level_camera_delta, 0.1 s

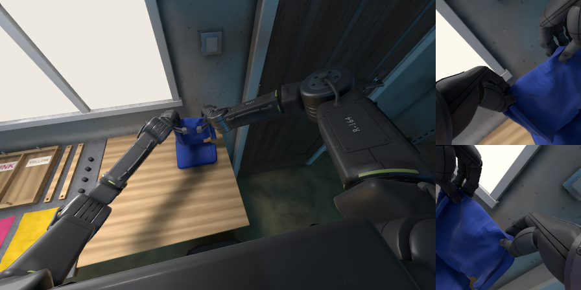R -57 513 513, -16 94 31, -33 -35 88, 1, tips 18 37 102, 18 52 106, 4 49 105, -11 44 102, -23 46 92. L -177 513 489, 7 93 36, 8 36 -93, 0, tips 15 -38 102, 17 -52 106, 3 -49 106, -11 -43 101, -23 -44 92. Base. Head -11 54. Camera 748, 0 81 59, 100 0 0

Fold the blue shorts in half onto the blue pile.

R500500500500500500499t500531478i498475488m500489494r500501501l500500500 L500500500500500500499t504468479i500526488m500513494r500502499l500500500 B500500500
